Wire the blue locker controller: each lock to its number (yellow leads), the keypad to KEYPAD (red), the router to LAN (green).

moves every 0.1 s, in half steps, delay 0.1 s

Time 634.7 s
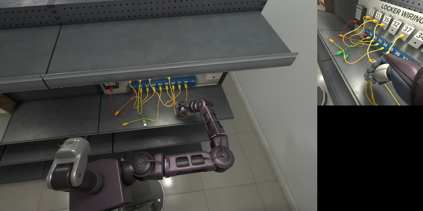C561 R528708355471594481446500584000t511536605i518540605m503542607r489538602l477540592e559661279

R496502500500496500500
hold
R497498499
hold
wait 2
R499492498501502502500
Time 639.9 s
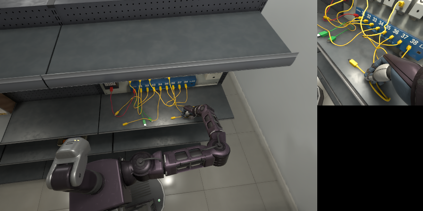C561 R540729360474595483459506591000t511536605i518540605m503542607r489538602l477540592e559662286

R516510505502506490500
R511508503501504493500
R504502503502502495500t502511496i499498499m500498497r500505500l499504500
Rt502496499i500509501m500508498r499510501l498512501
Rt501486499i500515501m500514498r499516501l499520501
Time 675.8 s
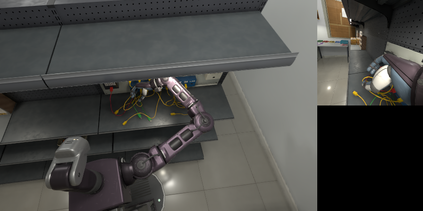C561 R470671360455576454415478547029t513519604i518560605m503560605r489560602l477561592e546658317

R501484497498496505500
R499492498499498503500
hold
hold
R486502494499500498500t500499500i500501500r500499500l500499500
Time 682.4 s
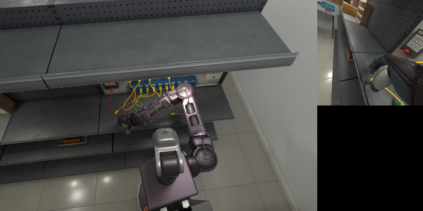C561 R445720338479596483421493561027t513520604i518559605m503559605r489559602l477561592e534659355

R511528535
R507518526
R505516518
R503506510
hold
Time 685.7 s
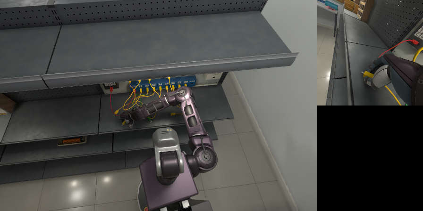C561 R443732350480597483418493556010t513531603i517553605m503553605r490551602l477552592e532664355

Ri500490497r500498501
hold
hold
Rt501507498i499495499m500498499r500499500
Rt500501500i499500500m500499500r500501500
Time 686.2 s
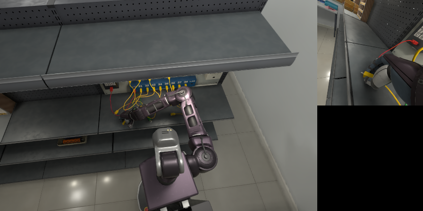C561 R443732350480597483418493556009t513531603i518553605m503553605r490550603l477550592e532664355

Rt500498500i500502500m500502500r500503500l500503500
Rt500497500i500503500m500504500r500504500l500504500
R501504497498500501500
Ri500502500m500502500
Ri500500499r500503501
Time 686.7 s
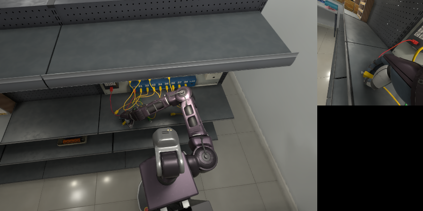C561 R444732350480596483418493556016t513528603i517556605m503556605r490552602l477553592e533664355

Rr500503501
Ri500499500r500504501
R496502497
Rr499505501
hold
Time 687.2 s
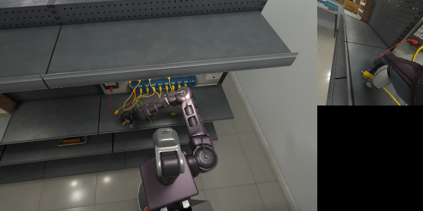C561 R444732350480596483418493556016t513527603i517556605m503556605r490553602l477554592e533664355

R500502500
R501502502r500504502
R502502504t500501501i500496500m500495500r500496501l500495500
Rr500495500
Ri500496500r500494499l500494500
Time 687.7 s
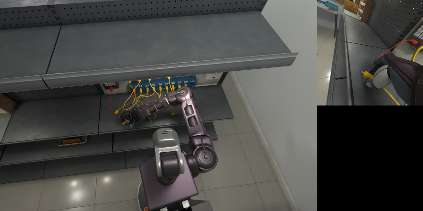C561 R444732350479596483418492556014t513527604i517554605m503554605r490554603l477552592e533664355

Rt500498500i500501500m500495500r500493499l500494500
Ri500501500m500495500l500495500
Rm500495500r500496500
Rm500499500l500499500
Rt500508498i500496499m501499499r500500501l500503500
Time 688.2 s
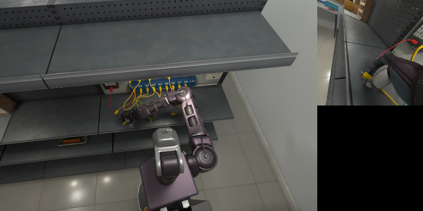C561 R444732351479596483418492556014t513525604i518554605m503548605r490546602l477544592e533664355

Rt501515496i500493498m501498499
Rt501518494i500491497m501496498
Rt501515495m500494497
Rt501515495i499491497m500493497r500499500
Rt501514495l500499500
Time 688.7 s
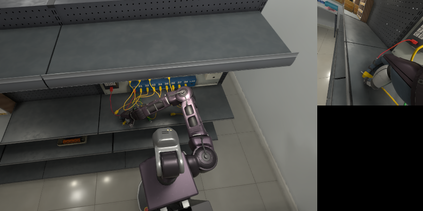C561 R444732351479596483418492556009t513529604i518552605m504549605r490546602l477547592e533664355

hold
hold
hold
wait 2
R501496488t501516494i500490497m500493497
R502488478t501517494
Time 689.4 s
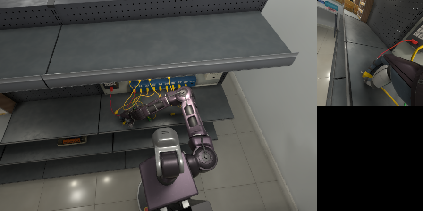C561 R444732351480596483418492556009t513529604i517552605m503549605r490545602l477546592e533664355

R506474468500502500500t501514495i500491497e504482503
R514460457501506497500t501511497i500493498
R530448449500516496500
R546440445498528492500t501513496i500492498
R553440454493536490500t501516494i500491497
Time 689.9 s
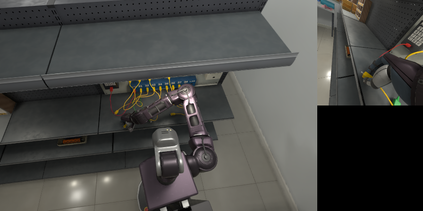C561 R450722340480597484424495565009t513528604i518551605m503548605r490545602l477546592e536658356

R555442467486540491500t501518493
R550448483478540493500t501519493i499490497m501493497
R544452498470540495500e536460495
R540456511462538497500t501518493i499490496
R537458519457536500500
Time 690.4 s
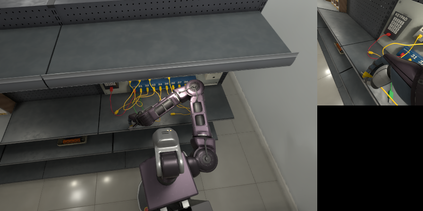C561 R462708337478593472450514586009t513529604i517551605m503549605r490545602l477546592e545649355

R539462523456534502500t501515495i500491497
R542462525454534503500t500512496i500493498m500494497
R548462522455534505500
R555462519456534507500
R564464510459534508500
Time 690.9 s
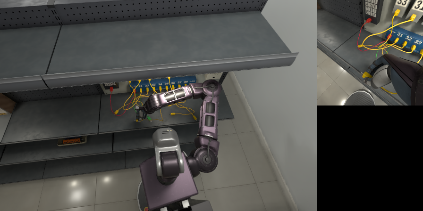C561 R472699342464578449473544586009t513528604i517552605m503549605r490545602l477546592e559649353

R571464506461534507500
R580464501463534506500t501514495i500492497m501493497
R586466500465534507500t501516494i500491497e601506447
R591466498465536507500t501518493i500490496m501492496e600504437
R595468500466538509500
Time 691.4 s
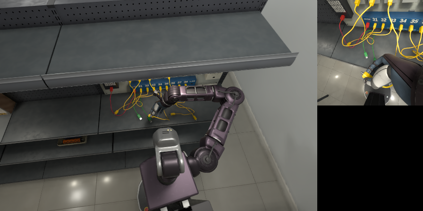C561 R494689343440554441496572570009t513529604i517551605m503549605r490545602l477546592e588651341

R595472505468540508500
R594476512471542509500
R592480522469544509500
R588484531470546511500
R584490544468550512500
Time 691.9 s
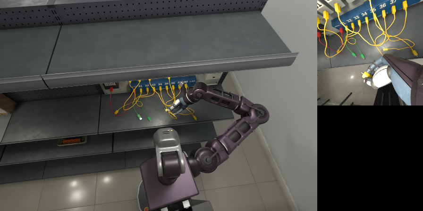C561 R517682348416533457511588546009t513529604i518551605m504549605r490545602l477546592e608657320

R578496554469552514500t501515495i500492498m500493497
R568502566469554514500t501512496i500494498
R558506576471554513500t501513496i500493498
R546510584472550512500t501515495i499491497
R535512590477546512500t501517494m501492497
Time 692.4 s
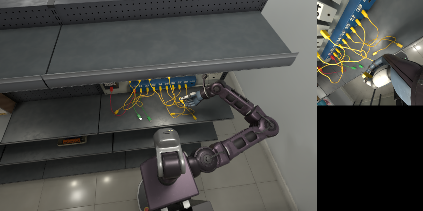C561 R534682367401514493513598515009t513528604i518551605m503549605r490545602l477546592e613660312

R519514594480538510500t502518493i499490497m501492496
R507514591486530507500t502519493i500489497m500490496r500499500l500499500
R493514582491520505500e469492550
R487512570496510502500
R484508551500504500500
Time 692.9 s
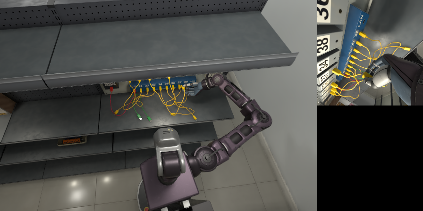C561 R536685388401508514509600500009t513528604i518551606m502548606r490544602l477546592e609660319

R485506532
R489500514t501517494i499491496m502492496
R494498505t501513495i499493497m502493496
Rm501493497
hold
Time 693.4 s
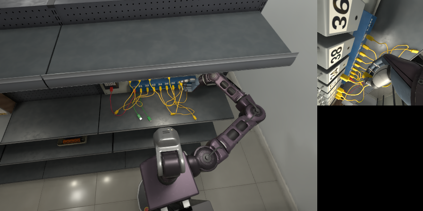C561 R534686395401508515509600500009t513528604i518551605m504549606r490544602l477545592e604659326

hold
R494498514504500500500
R491496530507500501500
R487496536507500501500
R489498535506502499500
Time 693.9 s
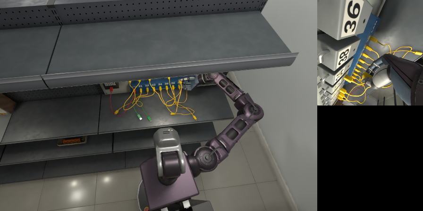C561 R533686400401508515508600504009t513528604i518551605m503548606r490544602l477545592e602659329

R492498529
R494498523
R495498516
R498498513
R497498508
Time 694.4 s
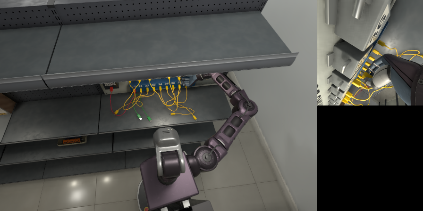C561 R532685406402508516509599506009t513528604i518551605m503548606r490544602l477545592e598659334

R498498505
R497498504
hold
R496498502
R497500504
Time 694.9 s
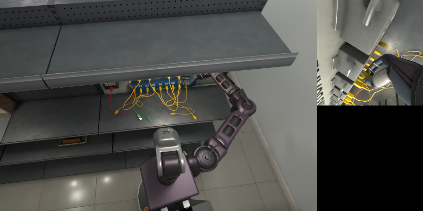C561 R532685407402508516509599506009t513528604i518551605m503548606r490544602l477545592e597659335

R497500504t502515495m501492496
R496500505t503517494i499491497
Rt503519494m501491496
R497500504t503520493i500490497
hold
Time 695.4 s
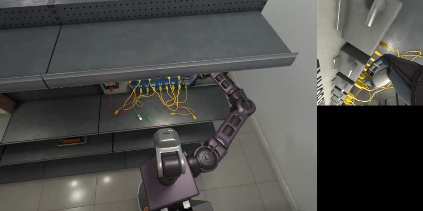C561 R532685407402508516509599506009t512528604i517551605m504548606r490544602l477545592e596659335

Rm500490495
hold
R496498505t504527488i499486494m500488494
R495498507t506534482i498482492m501486493
R494498510t506534481
R494500510t506535481i500480492m503486493r500499500l500499500
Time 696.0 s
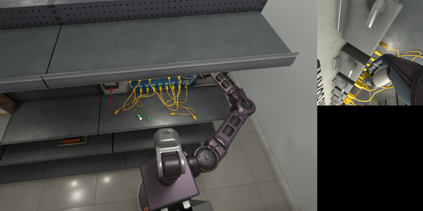C561 R532685408402508516509599506007t512529604i514550605m500547605r490543602l477545592e596659336

R495502512500500500500i503480491
R494502514
R492502515
R491500514
Ri496481491r501495498
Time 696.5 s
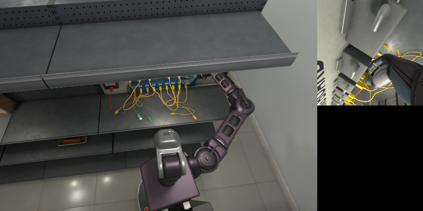C561 R532685408401508515509599505008t512528604i521550605m500548605r490543603l477545592e595659336

hold
hold
R491500514
R489500514m504486492r500498499
R489502517
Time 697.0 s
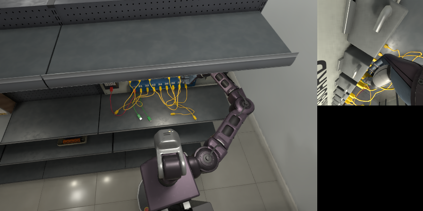C561 R532685409401508516508599506007t512529604i515550605m500547605r490542602l477545592e595659337

R490502519e490490507
Rt506536480m500488494e494494505
R490500519
hold
hold
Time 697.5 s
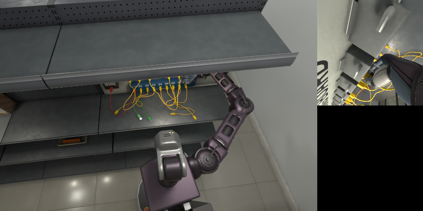C561 R532685409401508515509599506008t511529604i514551605m501548606r489542602l477545592e594658337

R488504520
R487506523
R487506523
hold
hold
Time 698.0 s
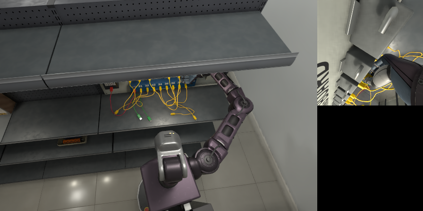C561 R531685409401508515509599506008t510529604i514550605m500548606r489543602l477545592e593659338

R488506524
hold
hold
R490502519
R490500519
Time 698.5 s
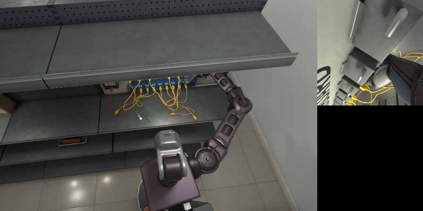C561 R531685410401508515508599506008t508529604i514550605m500549606r488545603l477545592e592659339

hold
hold
R490500523503502501500
R489500526t507528487i502484493m503489495r502495498
R490500523t502510497i501495499m501496499r501498499
R491498518t500499500i500501500m500501500r500501500l500501500
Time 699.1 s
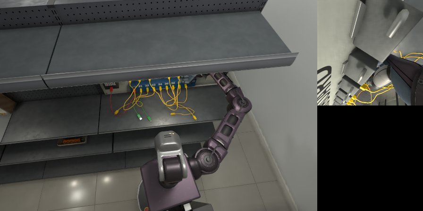C561 R531685411401507515508599506008t507529604i514551605m500550606r488546603l477545592e592659339

Rt501497500i500503500m499503500r500503500l500504500
R492500515t501495500i499504500m499504499r500505500l500506500
Rt503490500i501510500m500509498r501514499l500514500
Rt504493501i503511500m502507499r502513499
Ri504512501m502504500r503510498l500509500
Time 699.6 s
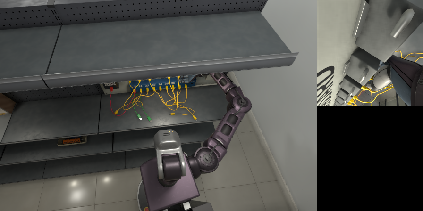C561 R531685411401507515508599506024t510521604i513555604m500559605r488557602l477557592e592659339

R497504511t502500500i505512501m503500500r502502500
R506504508t501501500i505512502
R518504504i506512502r500498500
R531504495t501500500i506511501
R539500484t501497500i507509500m500502500r500502500l500503500
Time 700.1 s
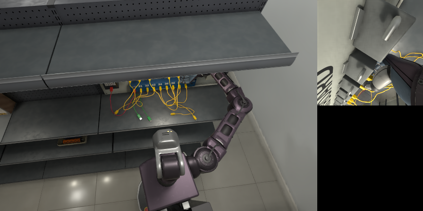C561 R533685411402507516508599506029t512521604i518567605m503559605r490559602l477560592e593659338

R531496477504498495500i500497500r500502500
R517494480509494491500t500498500i498492500
R509496486513490482500i496491500
R511500487518486475500
R517498485525482469500
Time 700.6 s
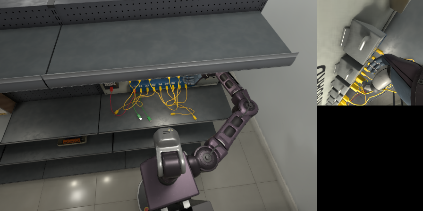C561 R540685407402517511518597516031t513518604i518562605m503561605r490561602l477563592e598658333

R518496479529478465500i500499500
R517492473531474464500
R510490468533472467500
R504486464534470474500
R499486460532466479500
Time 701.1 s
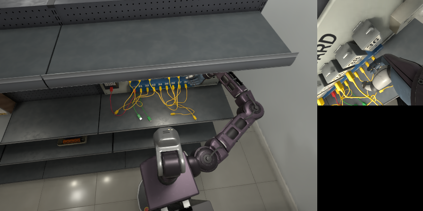C561 R544684400409542498537580547030t513518604i518561605m503561605r490561602l477563592e603656328

R494484454531462486500
R488484450531460491500
R481482447529458496500
R475484443529454499500
R468486442528452501500
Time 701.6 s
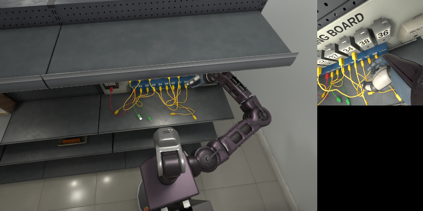C561 R541681387417552480520561577030t513518604i518561605m503561605r490561602l477563592e608657321

R461488439528448501500
R456492437526448502500
R451496435526446502500
R443502435524446503500
R439508435525446500500
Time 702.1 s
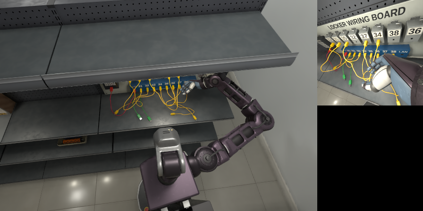C561 R531679371431558458480541589030t513518604i518561605m503561605r490561602l477563592e610658318

R432516434526446498500e488496515
R427522434528446497500e483492524
R420532433527446495500e476494535
R417540435528448492500
R413552437530450489500
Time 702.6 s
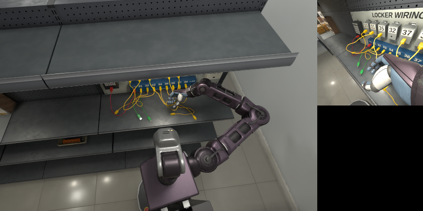C561 R513687354456572446441522577030t513518604i518561605m503561605r490561602l477563592e604657326

R411556442529452487500
R411562447529454487500
R415566454530454489500
R420568463528454490500e419504565
R428566474527454491500
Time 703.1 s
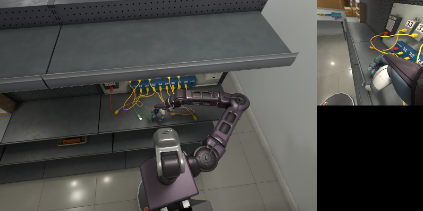C561 R495701342483587454417513554030t513518604i518561605m503561605r490561602l477563592e591658340

R437566488526454493500
R446562501523452497500
R460556519516450501500
R474548536512450501500
R488540556508448503500
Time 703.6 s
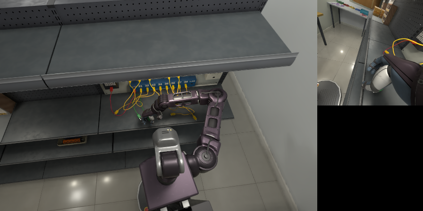C561 R482717343503595468402509517030t513518604i518561605m503561605r490561602l477563592e571663351

R501532567505448506500
R506524569502452508500
R509516561499458507500
R509510547500466504500
R506508533502478504500
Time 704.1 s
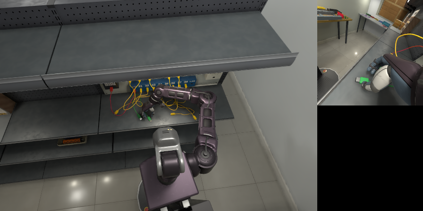C561 R483724359511595472403504477030t513518604i518561605m503561605r490561602l477563592e561672353

R505504518503488501500
R502500508503494501500
hold
R497500499
hold
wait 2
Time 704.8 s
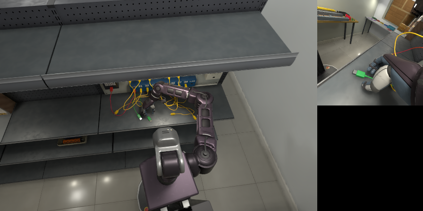C561 R484725363512596474405503469030t513518604i518561605m503561605r490561602l477563592e558674354

R498500492500496500500
R497500486500490500500
R493504479500486500500
R493506479499486498500
R494512480499488498500
R496516484500492500500e490504503
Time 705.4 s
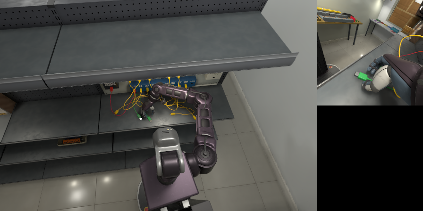C561 R483726360514596475408503460030t513518604i518561605m503561605r490561602l477563592e556675354

R497520490500494500500
R497518495
R498518496
R498514496
R499508498
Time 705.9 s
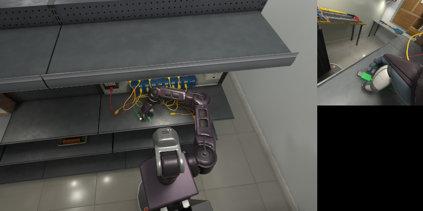C561 R483731359515596475410503457030t513518604i518561605m503561605r490561602l477563592e555677354

R499504498
hold
hold
Rt500504500i500496500m500495500r500496501l500497500
hold
Rt500504500i500496500m500495500l500497500
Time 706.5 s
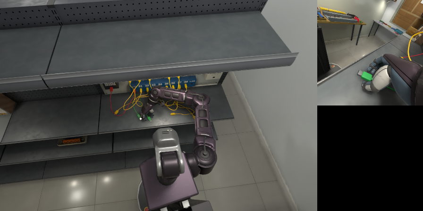C561 R483731359515596476410503457026t513520604i518559605m503558605r490560602l477562592e555677354

Rt500504500i500495500m500495500r499495500l500496500
Rt500504500m500495500r499495500l500496500
Ri500495500m500495500r500495500l500495500
Rt500501500i500495500r500495500l500494500
Rt500499500i500495500m501500500r500495500l500495500
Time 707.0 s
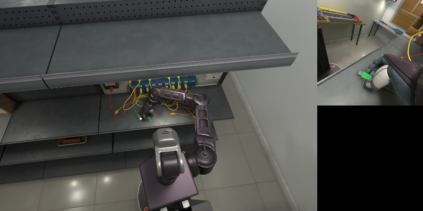C561 R483731359515596476410503457016t513524604i518553605m503553606r489554602l477557592e555677354

Rt500504499i500499499m501498499r500494500l500493500
Rt501512497i500497499m500497499r500497501
Rt502519494i499494497m500495498
Rt501519494i499491497m500494498r499501501
Ri499489496m500493497r499500501
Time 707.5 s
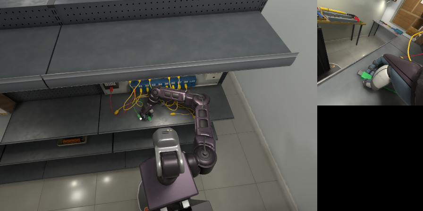C561 R483731359515596476410503457014t513526604i518552605m503552606r490548602l477548592e555677354

hold
hold
hold
hold
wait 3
R502502495500500500500
